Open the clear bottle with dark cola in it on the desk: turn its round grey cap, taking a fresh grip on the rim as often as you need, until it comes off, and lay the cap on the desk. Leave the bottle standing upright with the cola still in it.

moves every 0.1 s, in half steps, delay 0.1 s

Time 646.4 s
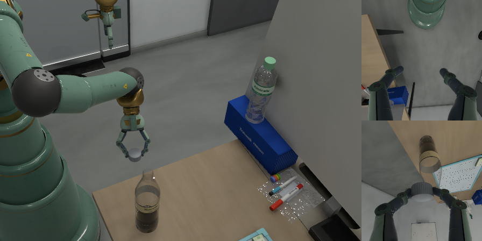C546 R487703415510585448598500519024t500483596i500518596e446639394 L464685500500600500472500596050t500531596i500470597e429656552

R479590526
R484594517
R490594511502498499500
R493594508
R494594505
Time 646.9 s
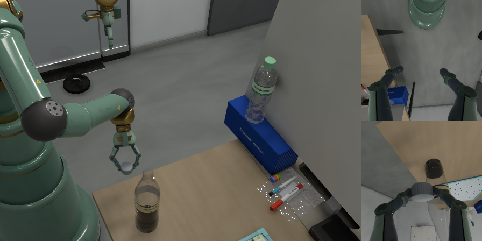C546 R482728421511585448598500520024t500483596i500517596e444661399 L464685500500600500472500596050t500531596i500470597e429656552

R495590503
R496582502
R496572502500498500500
R498558501
R498546501
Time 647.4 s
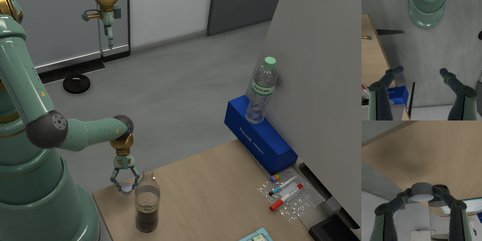C546 R482752422511585449598500521024t500483596i500518596e441677408 L464685500500600500472500596050t500531596i500470597e429656552

R498534501
R498522501
R498508501
hold
hold
